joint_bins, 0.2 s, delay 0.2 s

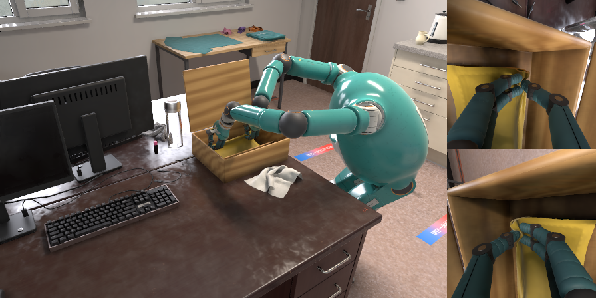R joints 139 19 -103 76 98 -94 -48, 529 20 51, 20 -45 -87, -58 66 -48, 0, tips 0 -10 146, 12 4 147, -12 4 146. L joints 120 65 -90 88 -91 51 6, 686 151 55, 43 -26 -87, 57 -67 48, 0, tips 0 7 146, 12 -7 147, -12 -5 146. Torso joints 323. Base. Camera 472 1444 810, 11 -85 -51, -99 -13 1

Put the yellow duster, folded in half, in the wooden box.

127 129 127 128 127 129 127 0 128 128 128 128 128 128 128 128 128 127 125 128 125 128 127 128 0 128 128 128 128 128 128 128 128 128 128 128 128 128
